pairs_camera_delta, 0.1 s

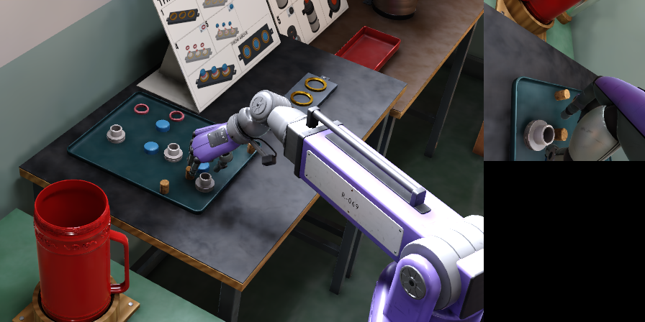R -81 19 1746, -18 46 87, -95 15 -27, 20, tips 15 20 122, 16 74 123, 6 36 87, -9 31 78, -18 32 71. Base. Camera 1200, 10 -76 -64

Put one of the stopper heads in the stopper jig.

position x=+2 y=+0 z=+5 rotation rx=+0.1 ry=+0.3 rz=+0.2 grip=+1 thumb thumb_x=+0 thumb_y=-1 thumb_z=+0 index index_x=+0 index_y=+0 index_z=+0 middle middle_x=+1 middle_y=+0 middle_z=-1 ring ring_x=+0 ring_y=+0 ring_z=+0 little little_x=+1 little_y=+0 little_z=+0 | base forward=+0 left=+0 turn_left=+0.0
